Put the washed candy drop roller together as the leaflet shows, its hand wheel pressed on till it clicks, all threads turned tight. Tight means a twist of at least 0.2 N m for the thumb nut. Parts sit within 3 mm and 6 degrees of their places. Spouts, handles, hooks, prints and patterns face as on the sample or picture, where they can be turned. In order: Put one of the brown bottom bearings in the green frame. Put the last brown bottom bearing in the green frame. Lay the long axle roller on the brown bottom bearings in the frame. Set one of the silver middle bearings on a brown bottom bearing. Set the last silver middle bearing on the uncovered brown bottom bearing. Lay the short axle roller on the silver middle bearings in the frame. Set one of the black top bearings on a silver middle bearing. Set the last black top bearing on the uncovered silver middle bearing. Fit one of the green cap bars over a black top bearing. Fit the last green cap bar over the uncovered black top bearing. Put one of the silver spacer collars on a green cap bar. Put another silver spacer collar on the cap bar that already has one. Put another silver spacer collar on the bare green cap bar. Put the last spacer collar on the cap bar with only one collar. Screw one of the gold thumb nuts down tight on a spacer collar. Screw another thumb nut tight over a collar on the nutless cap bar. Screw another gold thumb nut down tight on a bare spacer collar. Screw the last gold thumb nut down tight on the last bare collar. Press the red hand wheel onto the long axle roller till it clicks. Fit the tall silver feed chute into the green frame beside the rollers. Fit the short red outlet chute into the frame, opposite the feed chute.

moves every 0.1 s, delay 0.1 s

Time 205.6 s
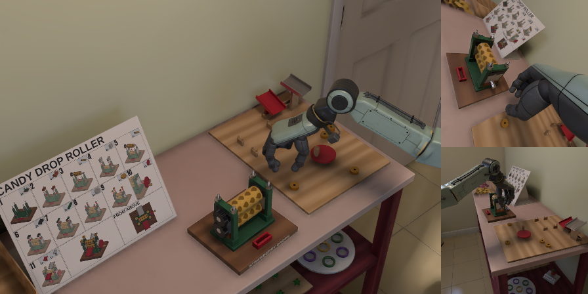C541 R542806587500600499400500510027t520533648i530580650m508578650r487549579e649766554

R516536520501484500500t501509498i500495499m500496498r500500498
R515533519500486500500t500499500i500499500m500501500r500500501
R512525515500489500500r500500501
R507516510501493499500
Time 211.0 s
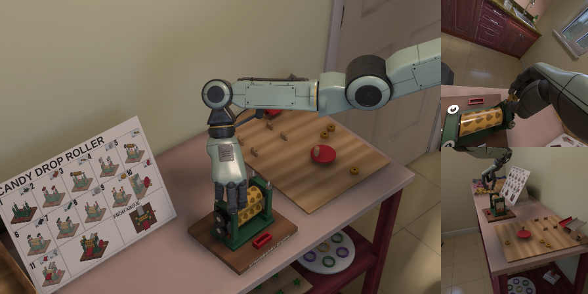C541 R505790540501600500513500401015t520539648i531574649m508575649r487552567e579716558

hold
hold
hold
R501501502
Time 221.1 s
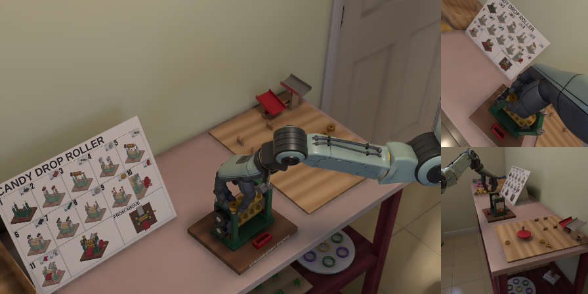C541 R506794540501600499424501565015t520539648i531576650m507573649r487551567e614753536

R499499499501536500500t503527490
R499499499501536499500
R499499499500535499500
R499499499500533499500t502521493i498487496m500492496
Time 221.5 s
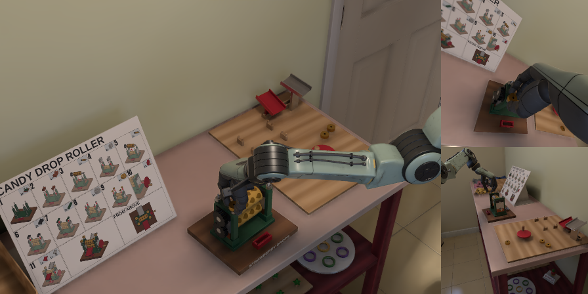C541 R506794539500600499476501597015t520539648i531576650m507572649r487551567e601742530

R499499500501526499500t500508498i499495499m500497499
R499499500501518500500t500499500i500501500m501500500
R500499500500504500500m500501500
R500499500500490500500t501500500i500501500
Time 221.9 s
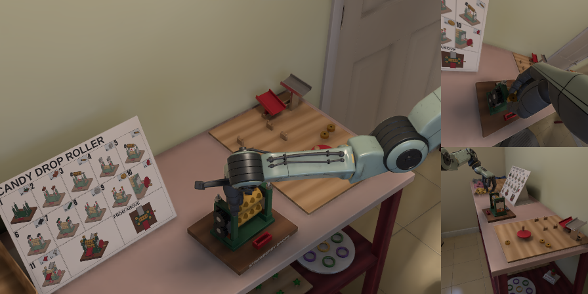C541 R506794539500600500502500600020t520537648i531578650m507574650r487551567e594734528

R500499501500477500500t501500500m500500499
R501500500499469500500t500498500i500502500m500502500
R501500500499466500500m500502500
R501500501500464500500m500502500
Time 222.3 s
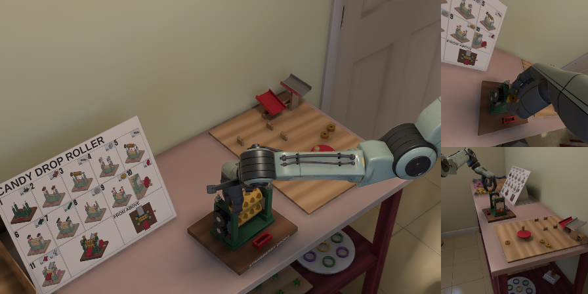C541 R506793539501600499467501594022t520536648i531579650m507576649r487551567e605746532

R501501501500464500500
R501501501500464501500i500499500r500500501
R500500501500465501500t500499500r500498504
R500500501499466500500m501501500r500497507
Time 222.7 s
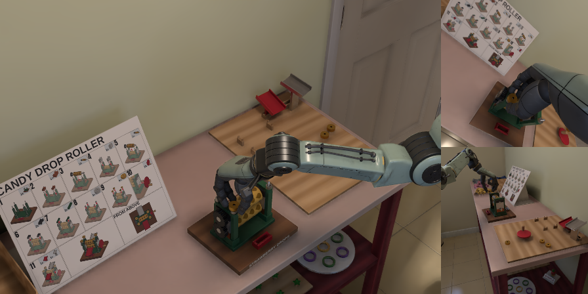C541 R506793540501600500422500562024t520535648i531579650m507577649r487551568e617754538

R501501500499466500500t499498500r500498508
R500501500499468501500m501501500r500499507
R500501501499469500500
R500500501499469500500
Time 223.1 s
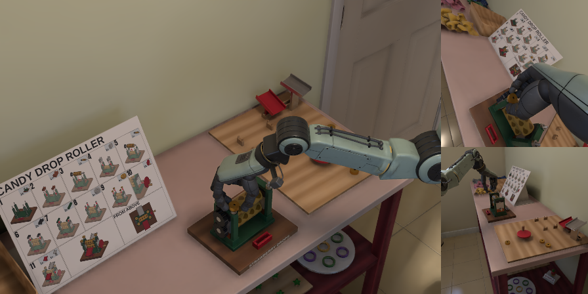C541 R506793540500600500401500516026t520533648i531579650m508578649r487548577e620756544

R500500501499469500500r500500501
R500500501499468500500
R499500501499467500500r500500501
R499501501499467499500
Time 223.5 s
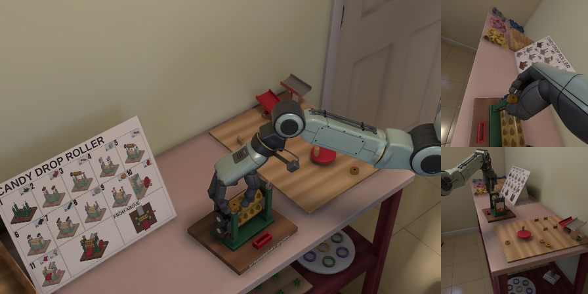C541 R506793540500600501408500461026t519533648i531579650m508579649r487548579e616754549

R500500501499466499500m500501500
R500500500499465499500
R499500501499465499500
R499500501499465499500
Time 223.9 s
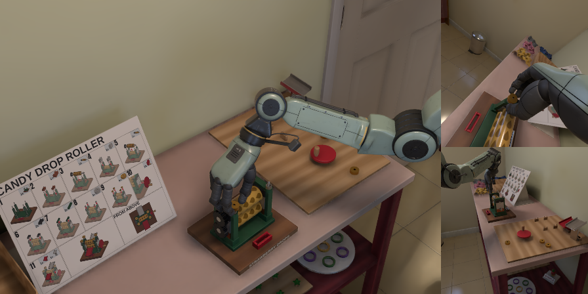C541 R506793540500600500436500424027t519533648i531579650m508579649r487548579e604746555

R500500500499466499500
R500499500500470500500
R500499500500476500500
R500499499500479499500
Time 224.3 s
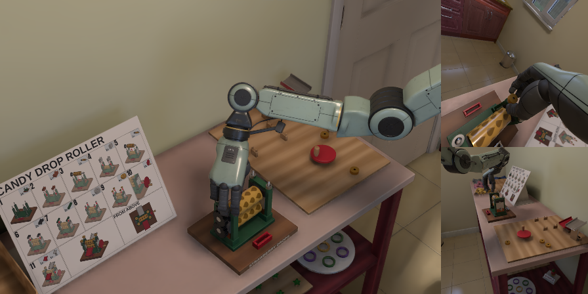C541 R506794541500600500479500402027t519533648i531579650m508579649r487548579e591732558

R500499500500480500500t500501500i500498500m500499500
R499499500500483500500t500504500i500495500m500496500
R500500500500486500500i500495500
R500499500500491500500t500504500i500496500m500496500
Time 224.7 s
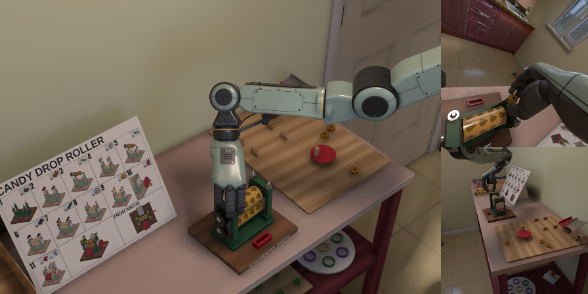C541 R506793540500600500507500400022t520535648i531576650m508577649r487548579e580718558

Rt500499500i500498499m500499500
Rt501511497i499493498m500496498r500500499
Rt503526491i497486495m500489495r500500497
R500500501t504539483i496480492m499483492r500500496
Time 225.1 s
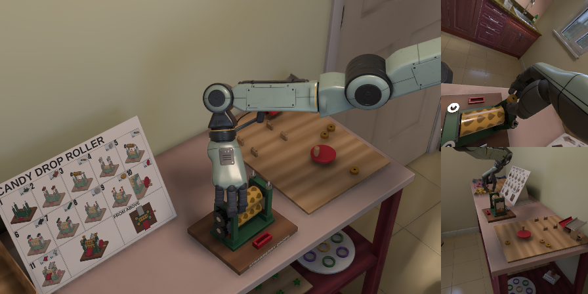C541 R506793540500600500513500401018t520537648i531574650m508575649r487548579e579715558

R500500501500505500500
R500500500500511500500i497479492m499482492r500500497
R500500500501515500500t505536484m500483492r500500497
R500500500500519500500t505534486i497480493m500484493r500500497
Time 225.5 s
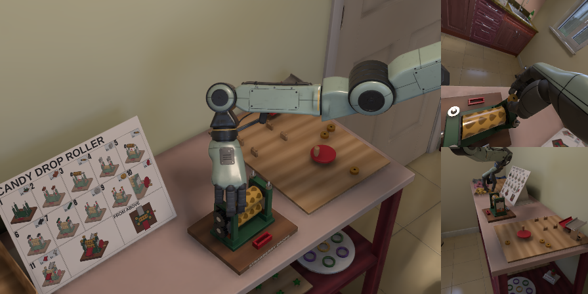C541 R506794541500600500502500400016t519539648i531574650m507574649r487548574e585725558

R501500500500522500500t504528489i497483494m499486494r500501497
R501500501500523500500t503522493i498487496m499490496r500501497
R501500501500527501500t503521493r500501497
R501500500501531501500t503522492r500501497
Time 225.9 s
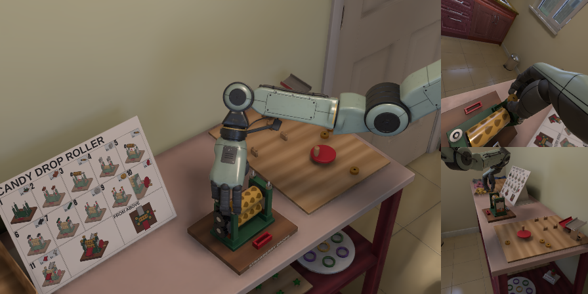C541 R506793541501600500468500405016t520539648i532574650m507575649r487549570e597739557

R501501500500534500500
R501501500500535500500
R501500500500535500500t503524491i497486495m500488495r500502499
R501500500500535500500t503525491i497485495
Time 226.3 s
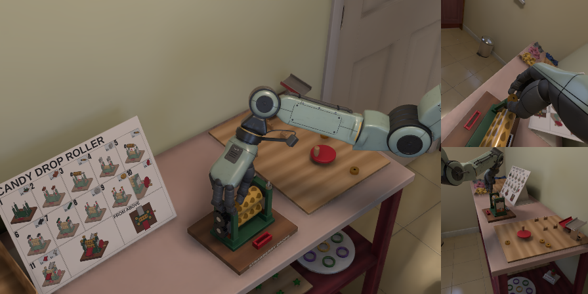C541 R506794540500600500424500435016t520539648i532574650m508575649r487550568e611751552

R501500500501534500500
R501500500501533500500
R501500500501532500500
R500500500501532500500
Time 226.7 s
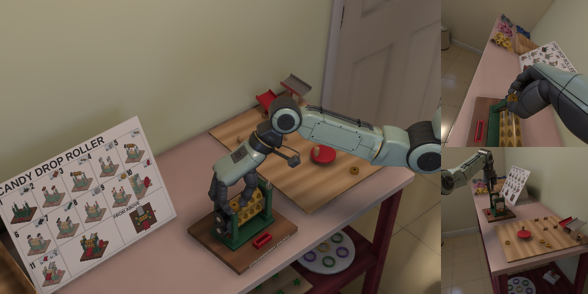C541 R506794540500600499402500481016t520539648i532574650m508575649r487552567e619756547

R500500499501532500500
R501500499501531500500
R500500500500531499500t503524492
R500500500500533499500
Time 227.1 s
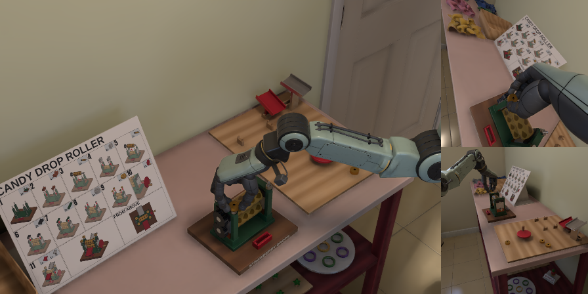C541 R506794540500600500404500530016t520539648i532574650m508575649r487552567e620756541

R500500499501534500500
R500500499501535500500t503523492i497486495m499489496
R500500500500536499500
R500500500500536499500t503522492i497487495m499490496
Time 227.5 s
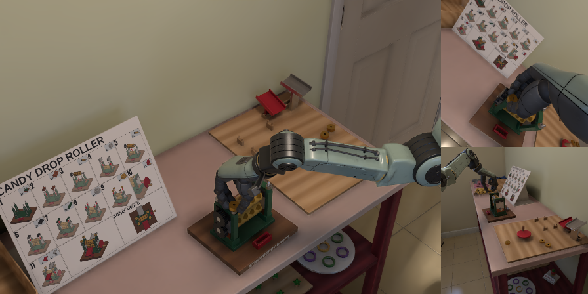C541 R506794540500600500433500574016t520538648i532573650m508574649r487552567e612751534

R500500500500535499500
R500500500500534500500
R500500500501533500500t502520493i497489496m500492496
R500500500500527499500t501508498i499495499m500496499
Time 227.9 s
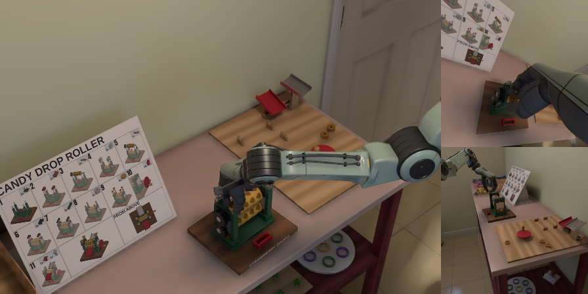C541 R506794540499600500481500598016t520538648i531573650m507574649r487552567e598739529

R500500500500519499500t500499500i501500500m500501500
R501500500500505500500i501500500
R501500500500491500500i500501500m500501500
R501500500500479500500t500499500
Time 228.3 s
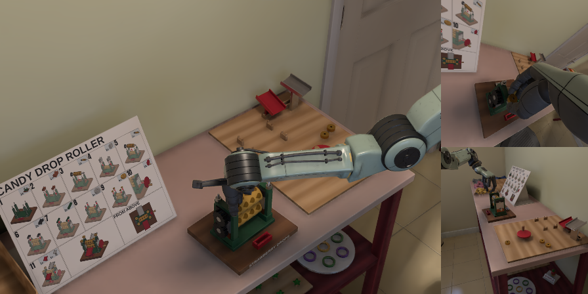C541 R506794540500600500500500600020t520536648i532575650m508575649r487552567e595736528

R501499500499470500500t500498500i499502500m500502500
R501500500499465500500t500497500i500502500m500503500
R501500501500464500500t500498500i500502499m500503500
R501500501500464501500i500501499m500501500
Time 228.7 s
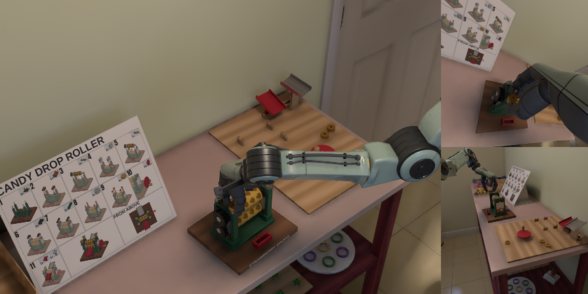C541 R506794540501600500455501589025t520534648i532578650m508578649r487552567e608748533

R500500500500464501500m500499500r500500501
R500500501500465501500m500499500r500498505
R500500501499466500500m501500500r500498506
R500500501499466500500m500501500r500499506
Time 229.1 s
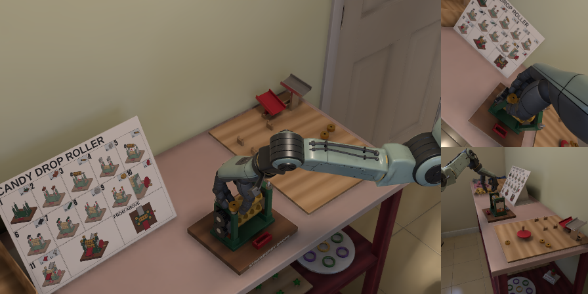C541 R506794540501600501415500552025t520533648i532579649m508578649r487551570e618755539

R500500501499467501500i499501500r500499506
R500500501499469500500r500499505
R500500501499469500500r500499504
R500500501499469500500
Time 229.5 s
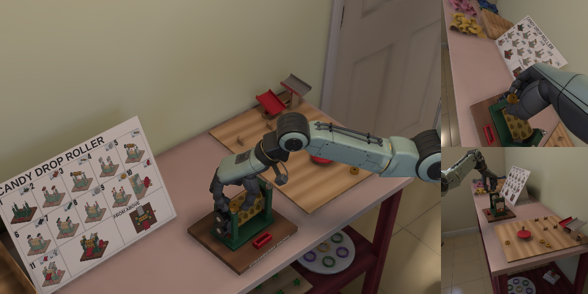C541 R506793540501600501400501505026t520533648i531579649m508579649r487549578e620756545

R500500501499468500500
R499500501499468500500r500500501
R499500501499467500500
R499500501499466499500
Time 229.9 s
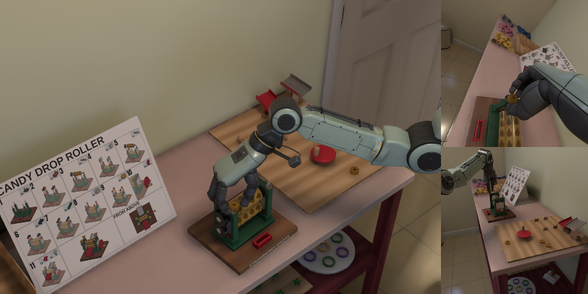C541 R506794540500600501410500456026t520533648i531579649m508579649r487549579e614753551

R499500501499465499500
R499500501500465499500
R500500500500465500500
R500499500499466500500
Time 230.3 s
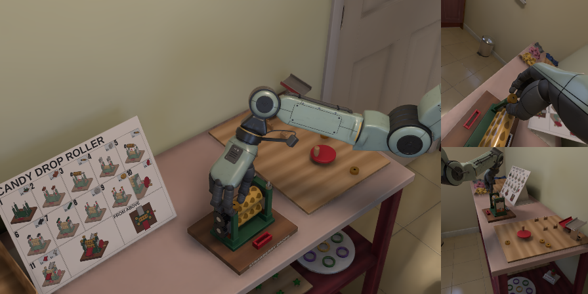C541 R506794541500600501445501416026t520533648i531579649m508579649r487549580e601743556

R500499500499470499500
R499499500500475499500
R500499500500478500500
R500499500500480500500m501499500
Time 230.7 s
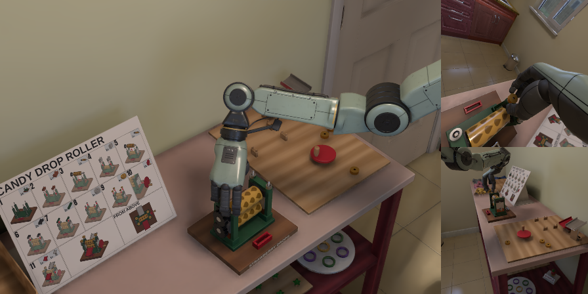C541 R506794541500600500486500401026t520533648i531579649m508579649r487549580e588729558

R500500500500483499500t500504500i500497500m501496500
R499500500500486500500
R499499501500490500500i500497500m500496500
R500499501t500500501i500497500m500501500
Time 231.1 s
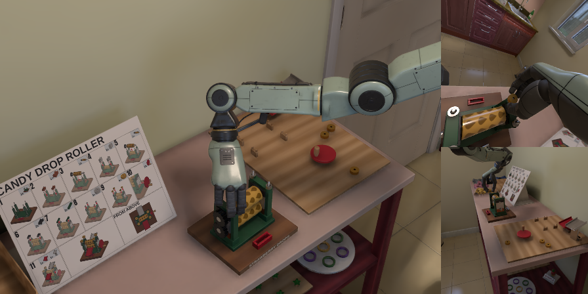C541 R505794540500600500511500401021t520536648i531577649m509576650r487549580e579715558

Rt500501500i499500500m500499500
Rt501517495i499493498m499491497r500500498
Rt503529489i498487496m499486494r500500496
Rt503526490
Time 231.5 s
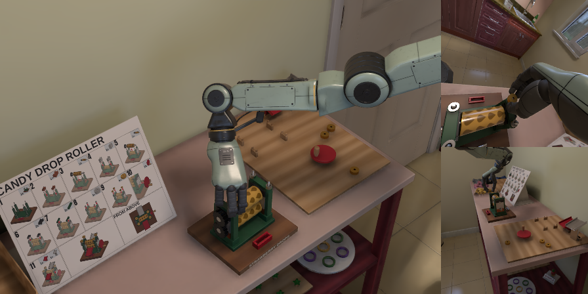C541 R506794541500600500513500401018t520539648i530576649m508575650r487549578e578714558

R500500500500502500500t502526490i498486495m499486494r500500497
R501500500501507500500t502525491i498486496r500500497
R501500500501511500500r500500497
R501500500500515501500t503526490m500486494r500500497
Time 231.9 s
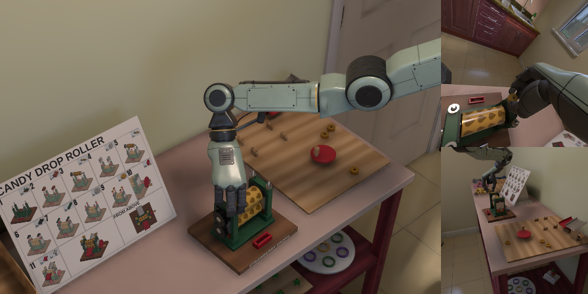C541 R506794541500600500506500400016t519539648i531575649m507575649r487549574e583722558

R501500500500520501500t504528489i498486495m500485494r500501497
R501500500500522500500t503525491i498488496m500487495r500501497
R501500500500524500500t504527490i498486495m499485494r500501497
R501500500500528500500t504530488i498485495m499484493r500501497
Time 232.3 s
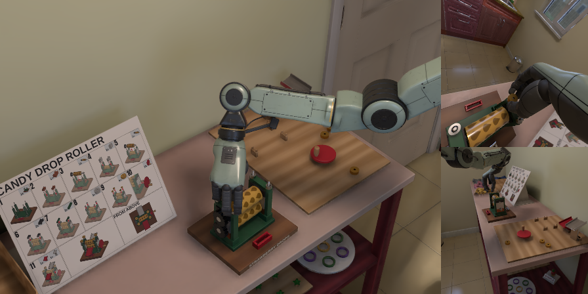C541 R506794541500600500475500403016t519539648i531575649m508575650r487550570e595737557

R501500500500532500500t504526490i498487496m499486494
R501500499500534500500t504529489i497486495m500485493r499502499
R501500499500535501500t504528489
R501500499501535501500t504527490m500486494
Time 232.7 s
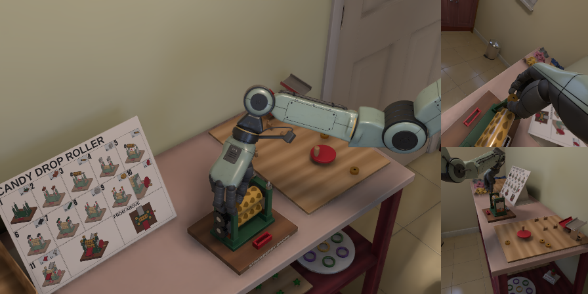C541 R506794540500600500432500427016t519539648i531575649m508575649r486552568e609749553

R501500499501535500500i498487495
R501500499500534500500
R501500499500532500500
R501500500501532500500
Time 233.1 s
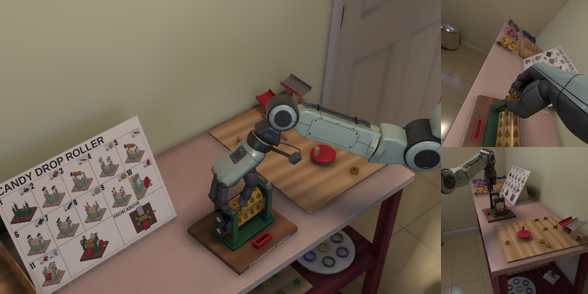C541 R506794540500600500404500472016t519539648i531575649m508575650r486552568e618755548

R500500499501532500500
R500500499501531500500
R500500499501531500500
R500500499500532500500t504528489i498486495m499485493
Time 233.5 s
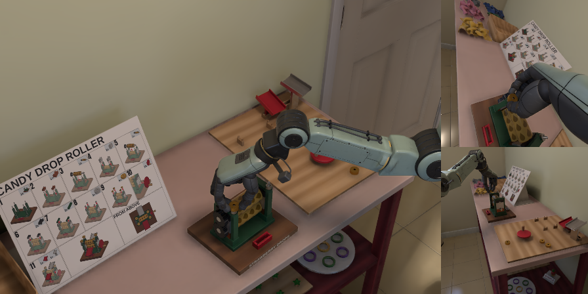C541 R506794540500600500402500520016t520539648i531575649m508575649r486552568e620756542

R500500499500533499500
R500500499501534499500
R500500499501535500500
R499499499500536500500
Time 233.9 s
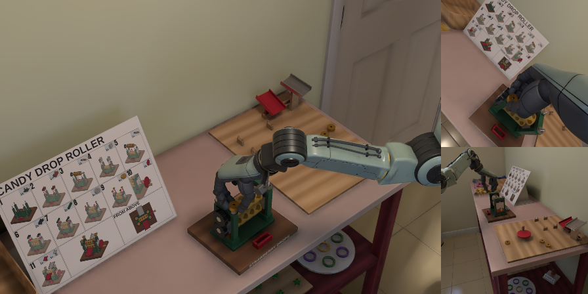C541 R506794540500600500425500566016t520539648i531575649m508574649r486552568e615753536

R499499499500536499500
R499500500500536499500
R499499500500534499500
R499499500500532499500t503522492i498489496m499489495
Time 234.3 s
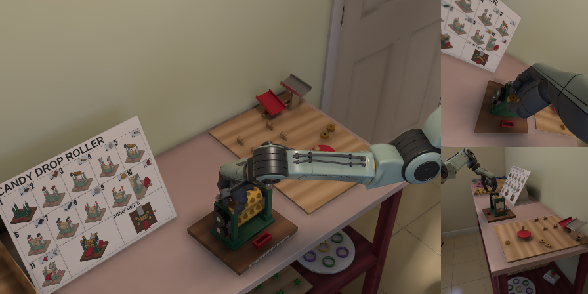C541 R506794539499600500471500596016t520539648i531575649m508574649r486552568e601742530

R500499500500526499500t501508498i499496499m500496499
R500499500500517499500t500499500i500501500m501500500
R500499500500503500500m500501500
R500499500500488500500i500501500
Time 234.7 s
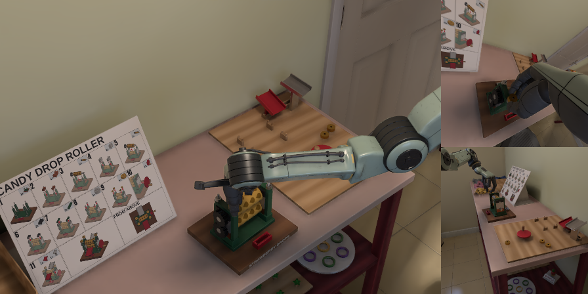C541 R506794539500600500503500600020t519537648i531576649m509576650r486552568e594734528

R501500500500476500500t501500500i500501500m500501500
R501500500500469500500t500498500i500502500m500502500
R501500501500465500500i500502500
R501501501500464500500m500501499
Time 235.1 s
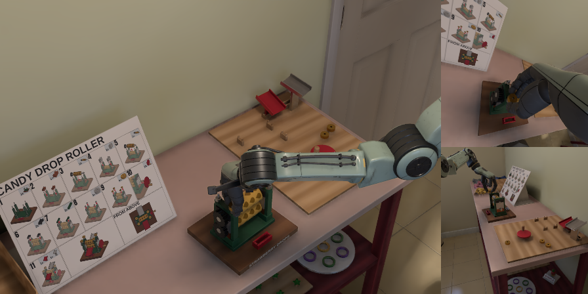C541 R506793540500600500459500591024t520535648i531579649m508578650r486552568e606746532

R501501501500464500500t500499500r500499502
R501500501500464500500t500499500m500501500r500498506
R501500501499465500500i500499500r500499506
R501501500499466500500t500499500r501499506
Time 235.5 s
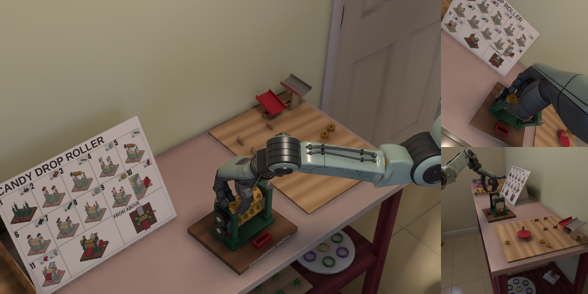C541 R506794540501600501421500561025t520534648i531579649m508579649r486550572e617754538

R500501500499467501500i499500500r501499505
R500501501499468500500r501498505
R500500501499468500500
R500500501499469500500
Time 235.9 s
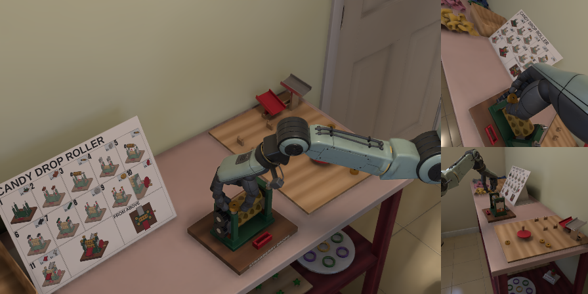C541 R506794540500600501401500514026t520534648i530579649m508579649r487549578e620756544

R500501501499469500500
R500501501499468500500
R499500501499467499500
R499500501499467499500
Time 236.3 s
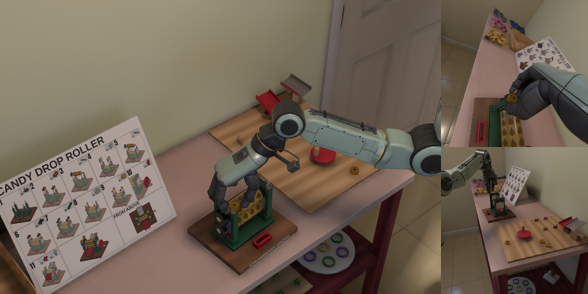C541 R506794540500600501406500466026t520534648i530579649m508579649r487548579e616754549

R499500501499466499500
R500500500499465499500
R500500500499464500500
R500500501500465500500
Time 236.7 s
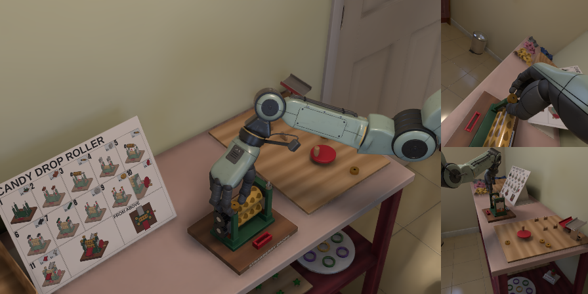C541 R506794540499600501442500418026t520534648i530579649m508579649r487548579e604746555

R499499501500467499500
R499499500499471499500
R500499500500476499500
R500499500500479499500
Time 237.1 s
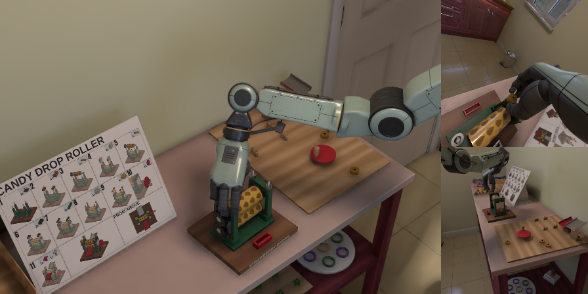C541 R506794541500600500480500402026t520534648i530579649m508579649r487548579e591732558

R500499500500481500500t500501500m500498500
R500500500500483500500t500504500i500497500m500496500
R500500500500486500500m500496500
R500499500500492500500t500504500m500501500
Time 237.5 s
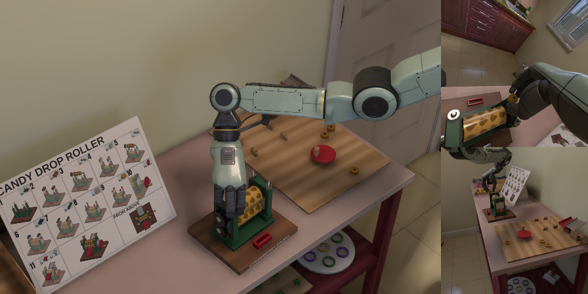C541 R506794541500600500508500400022t520536648i530578649m508577650r487548579e580718558

Rt500499500i500501500m500499500
Rt501512497i499495499m500493498r500500499
Rt502525492i499489497m499487495r500500496
Rt501521493i499490497m499489495
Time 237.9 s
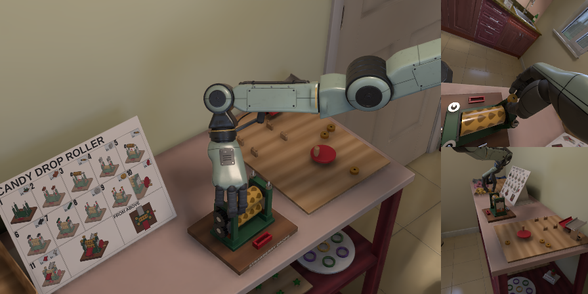C541 R506794541500600500512500401018t520539648i530576649m508575650r487549578e579716558

R500500500500505499500t502524492i499489497m499488495r500500496
R500500500500512499500t502525490i498489496m500487494r500500497
R501499500500516500500t502526490i498487496m500486494r500500497
R501499499500519501500t502527489m500485494r500500497
